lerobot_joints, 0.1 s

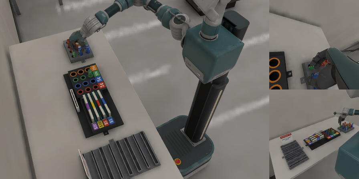R joints 72 89 -77 105 -127 71 -107, 480 -513 126, 1 0 -100, 65 -76 1, 27, tips 14 26 124, 24 68 125, 6 68 125, -10 41 64, -22 39 58. Torso joints 704. Base. Camera 784 588 1179, -32 -52 -79, -86 51 1
{"j1.pos": 72.1, "j2.pos": 88.9, "j3.pos": -77.2, "j4.pos": 104.6, "j5.pos": -127.5, "j6.pos": 71.2, "j7.pos": -107.2, "grip.pos": 28, "thumb_x.pos": 14.4, "thumb_y.pos": 25.9, "thumb_z.pos": 124.4, "index_x.pos": 23.7, "index_y.pos": 68.0, "index_z.pos": 125.4, "middle_x.pos": 6.4, "middle_y.pos": 68.0, "middle_z.pos": 125.4, "ring_x.pos": -9.9, "ring_y.pos": 41.0, "ring_z.pos": 63.7, "little_x.pos": -21.7, "little_y.pos": 39.5, "little_z.pos": 57.8, "t1.pos": 703.9, "forward.pos": 0.0, "left.pos": 0.0, "turn_left.pos": 0.0}

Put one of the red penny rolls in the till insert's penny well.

{"j1.pos": 71.1, "j2.pos": 89.7, "j3.pos": -76.3, "j4.pos": 95.6, "j5.pos": -124.4, "j6.pos": 65.3, "j7.pos": -115.5, "grip.pos": 29, "thumb_x.pos": 14.5, "thumb_y.pos": 25.8, "thumb_z.pos": 124.5, "index_x.pos": 23.6, "index_y.pos": 68.5, "index_z.pos": 125.4, "middle_x.pos": 6.4, "middle_y.pos": 68.1, "middle_z.pos": 125.4, "ring_x.pos": -9.8, "ring_y.pos": 41.0, "ring_z.pos": 65.1, "little_x.pos": -21.5, "little_y.pos": 39.3, "little_z.pos": 58.7, "t1.pos": 703.9, "forward.pos": -0.1, "left.pos": -0.1, "turn_left.pos": 0.0}
